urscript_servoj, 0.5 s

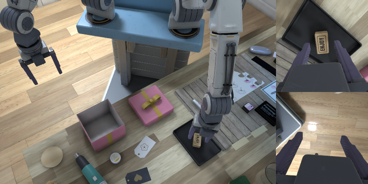R joints 12 17 113 0 50 -57, 645 -263 194, 0 0 -100, 71 -71 0, 80. L joints 17 41 106 0 32 -17, 692 310 45, 0 0 -100, -1 -100 0, 50. Torso joints 641. Camera 1071 170 844, -55 -13 -83, -22 97 0
servoj([0.2110, 0.2893, 1.9760, 0.0020, 0.8801, -0.9994]) # right
rq_move(0) # right
servoj([0.2954, 0.7220, 1.8530, -0.0007, 0.5654, -0.3001]) # left
rq_move(96) # left
set_torso([0.641])

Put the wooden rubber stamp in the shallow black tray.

servoj([0.2948, 0.4205, 1.9759, -0.0005, 0.7460, -0.2997]) # left
